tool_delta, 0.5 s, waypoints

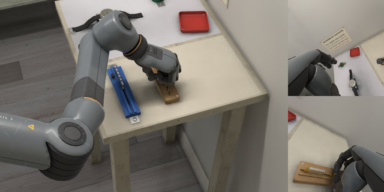R 51 923 850, 7 100 3, 99 -6 -8, 0, tips 17 37 108, 25 54 109, 6 44 75, -13 40 67. L -173 625 1015, 0 100 0, -84 0 -55, 96, tips 17 13 122, 29 -106 123, 6 -107 125, -18 -107 121. Base. Camera 1798, 0 76 65, 100 0 0

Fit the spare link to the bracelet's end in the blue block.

R500501494500500498500t501505497i500496497m500500496r500500496 L500499500 B500500500
